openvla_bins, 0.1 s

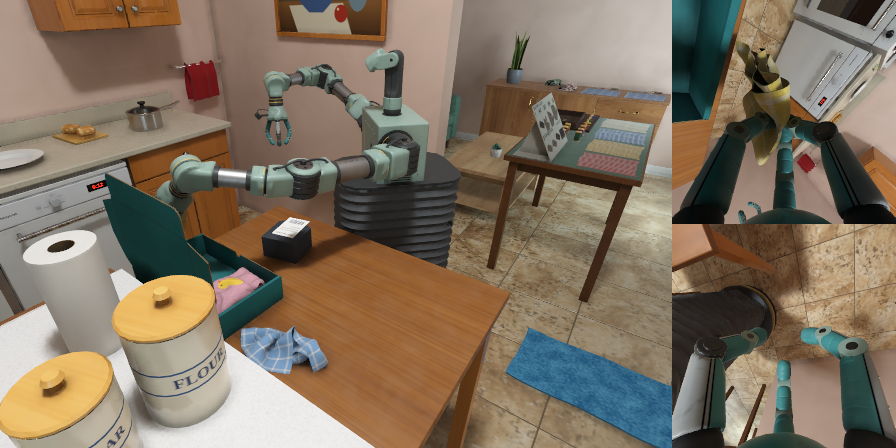R -243 -352 1686, 4 94 33, -13 -33 94, 45, tips 0 -31 147, 26 16 147, -26 15 147. L -498 -37 1151, -57 37 74, -81 -10 -58, 0, tips 0 4 146, 8 -9 148, -7 -2 148. Base. Camera 710, -1 -87 -50

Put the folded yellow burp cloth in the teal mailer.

128 128 128 128 128 128 81 128 128 128 128 128 128 128 128 128 127 134 131 131 128 130 82 128 128 128 128 128 128 128 128 128 128 128 128
